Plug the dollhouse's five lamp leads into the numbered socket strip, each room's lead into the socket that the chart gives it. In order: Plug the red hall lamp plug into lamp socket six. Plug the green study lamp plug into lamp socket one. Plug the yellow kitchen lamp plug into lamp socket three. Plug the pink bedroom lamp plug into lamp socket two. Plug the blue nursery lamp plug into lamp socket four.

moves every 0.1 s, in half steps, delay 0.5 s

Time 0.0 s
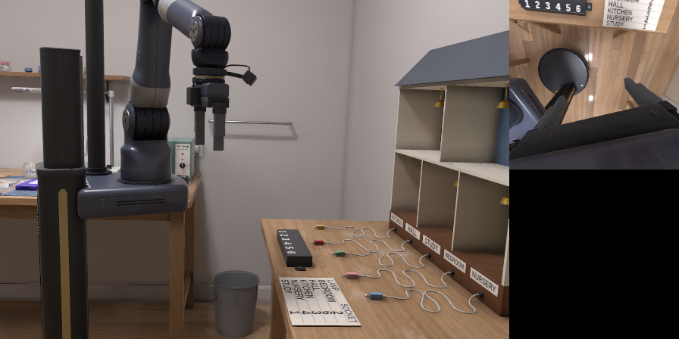C508 R476523491500600500541500409110e437427556

hold
B500496496
B499486486
B498472473
B497459460
R503502495 B496450451
B495443443
B494439440
B494439440
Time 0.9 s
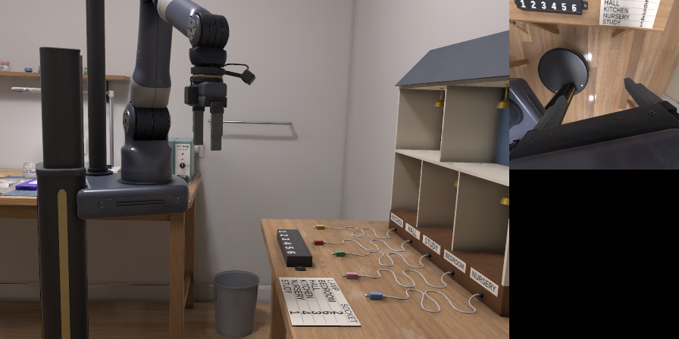C508 R475523484500600500537500407110e439426550

B495444444
B495451450
B497461461
B498472472
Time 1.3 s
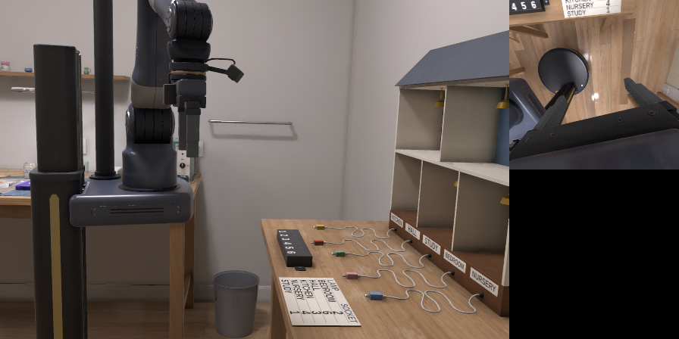C508 R467523451500600500522500402110e442427522

B499486486
hold
hold
hold
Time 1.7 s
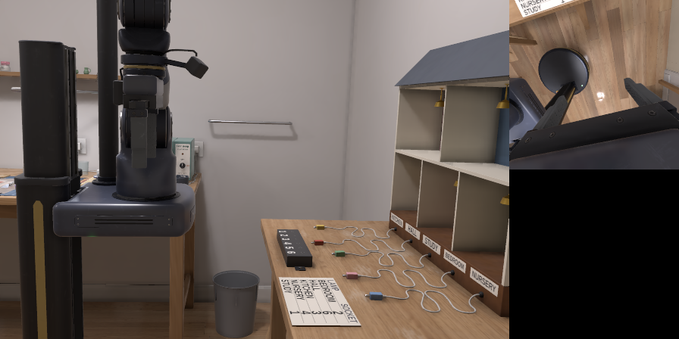C508 R455523423500600500507500400110e441427498

hold
hold
hold
R506500508500500500460
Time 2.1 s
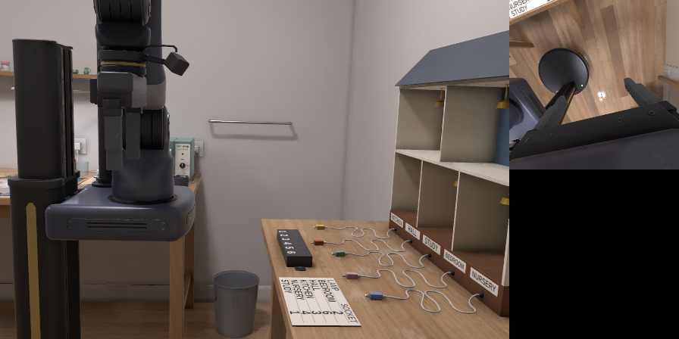C508 R452523419500600500505500400110e440426494

R512500519500500503460
R526500538499498506460
R538500554499498508460
R548502571499498508460
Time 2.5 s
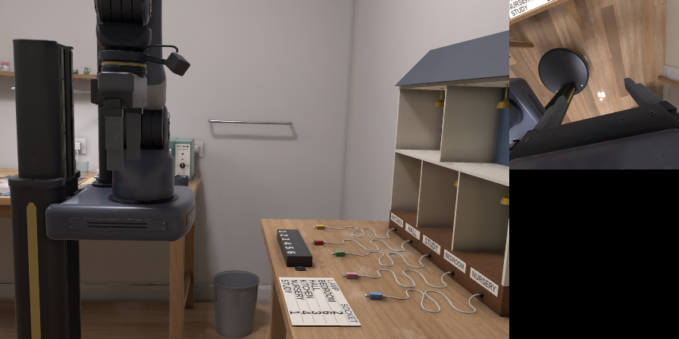C508 R452523419500600500505500400110e440427493

R556506581500498507460
R558508584500498507464
R558508584500498507500
R559510586500498507500
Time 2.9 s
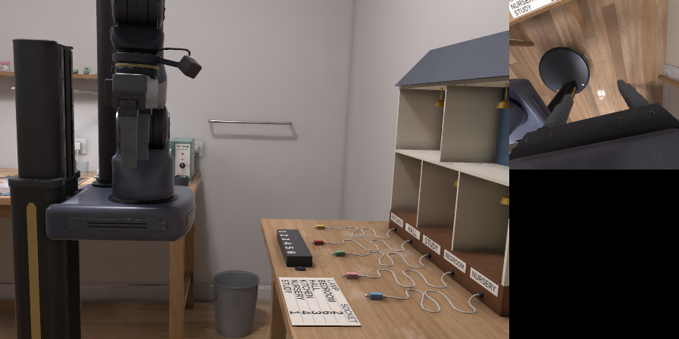C508 R458523426496600499505500400077e441425499

R558512584500500507500
R558514584500500507500
R560516583500498507500
R561518584500498507500
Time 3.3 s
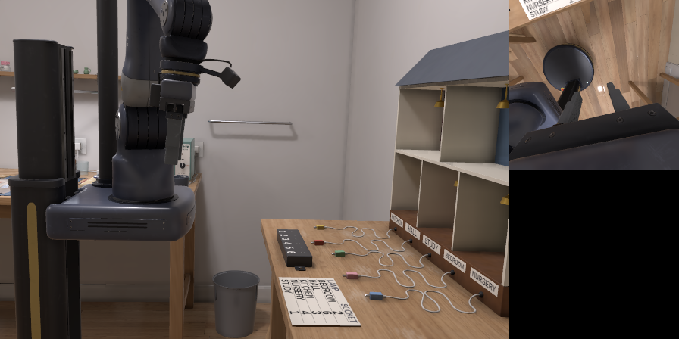C508 R470525444490599499507499400041e442423509

R561518584500498507500
R558520584500498507500
R557520582500498507500
R560522583500500507500
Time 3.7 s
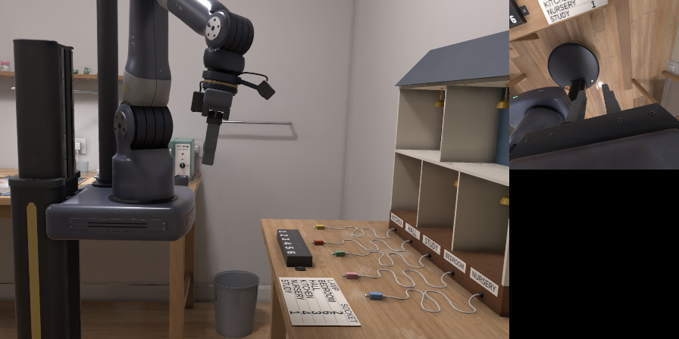C508 R483528462484599498508499400032e442423513

R558524581502500506500
R557526580502498506500
R558528581500498507500
R558528581500500507500
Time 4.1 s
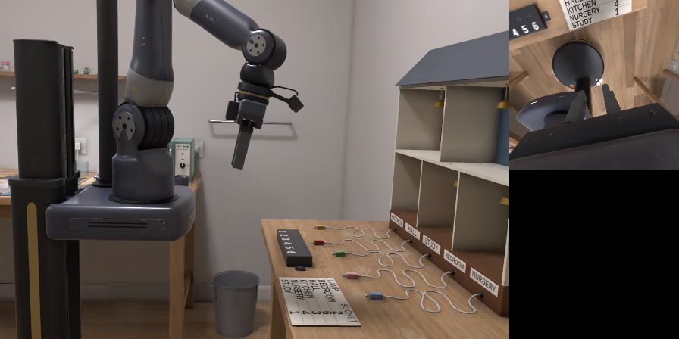C508 R495532480478597496510498400032e448424513

R558530581500500507500
R556532578502498506500
R557534580503498508500
R556536578502500509500
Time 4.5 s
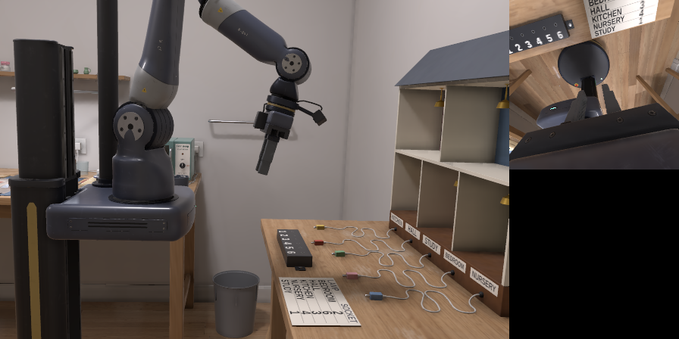C508 R508538498472596495511498401032e461426514

R557540580500498507500
R553542578500498507500
R551544574500500507500
R552550573500500507500
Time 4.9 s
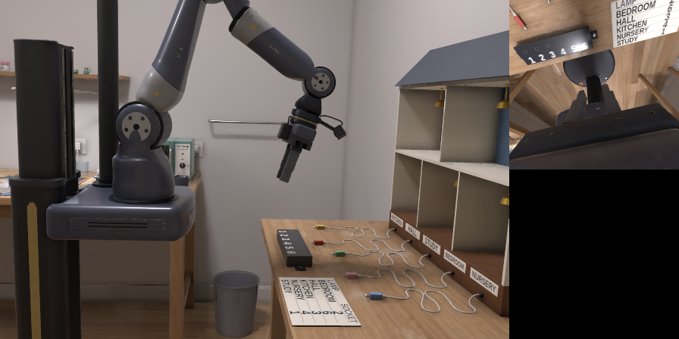C508 R520544515467594495512499401032e477432519

R550552570500498507500
R546558565500498507500
R543562560500498507500
R536566551500498507500
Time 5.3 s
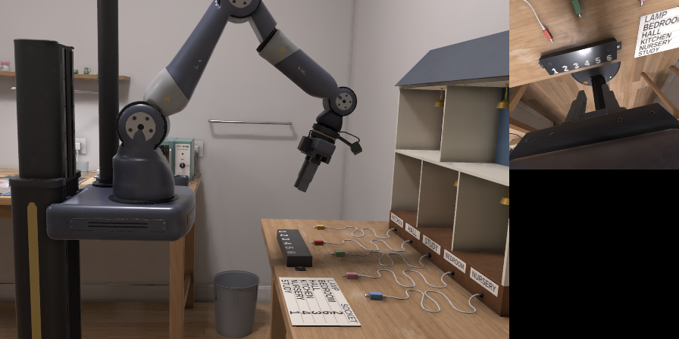C508 R532554532461592494513499401032e493443527

R526564538499498506500
R516556521501500504500
R508544511501500504500
R502528503
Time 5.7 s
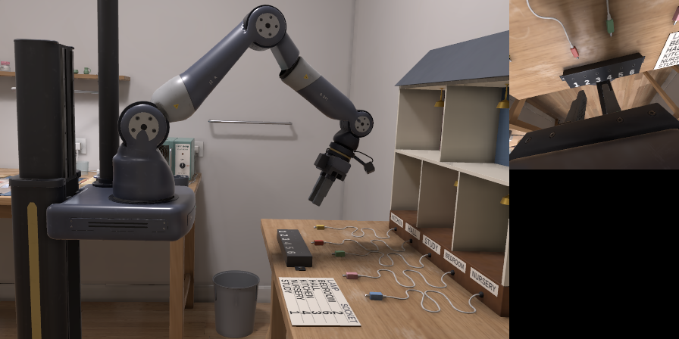C508 R543566547455589493514499401032e507459537

R500514503
R499504498
R499500498
hold
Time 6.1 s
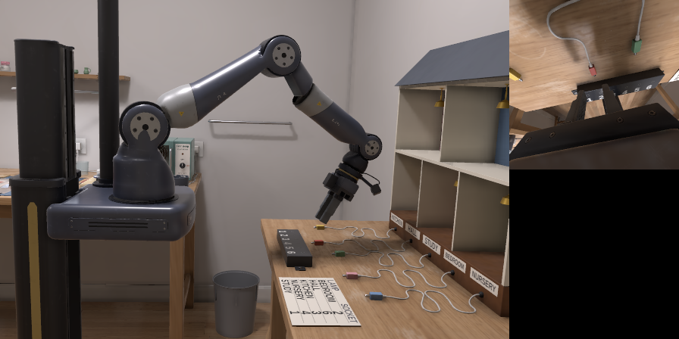C508 R548579553451587492515499401032e514472541

hold
hold
hold
R498496497
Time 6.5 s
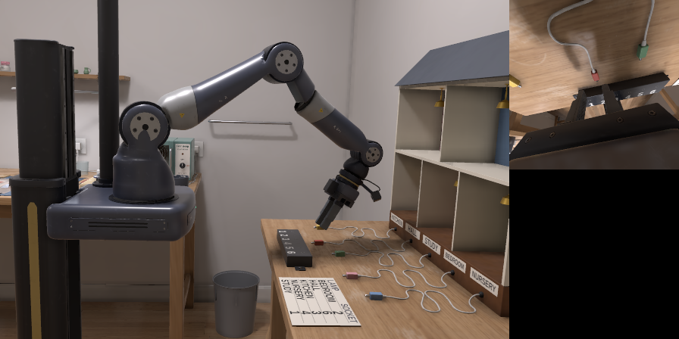C508 R548581553451587492515500401032e515474541

hold
R498498497
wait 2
R497512492501500502496
R496528488
R496538491
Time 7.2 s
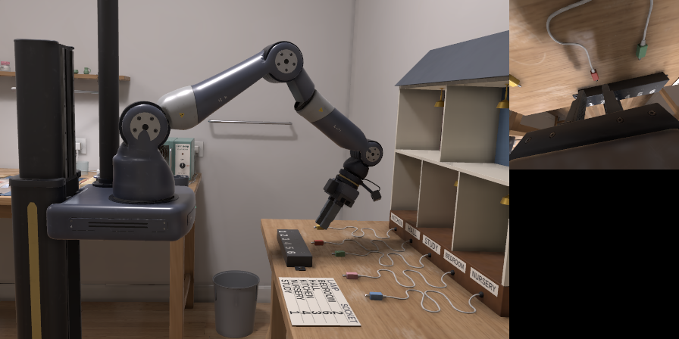C508 R548581553451587492515500401032e515474541

R495540494
R498534497
R500524497
R499512498
hold
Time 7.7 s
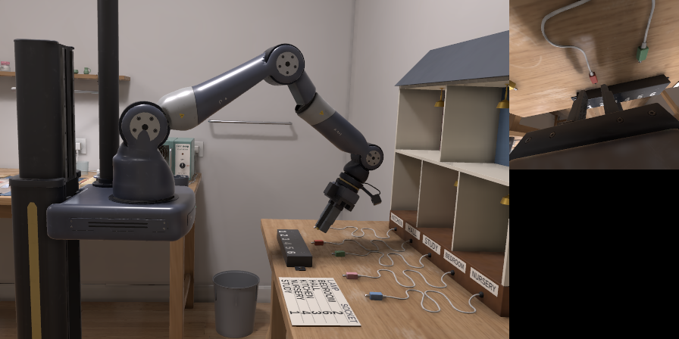C508 R547585552450586493515500401028e517477541

hold
R499498498500498500472
hold
hold
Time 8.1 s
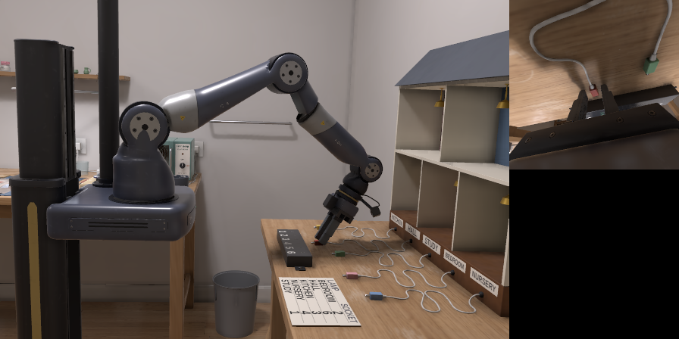C508 R547592551450586492515500401028e518481541

hold
hold
hold
hold
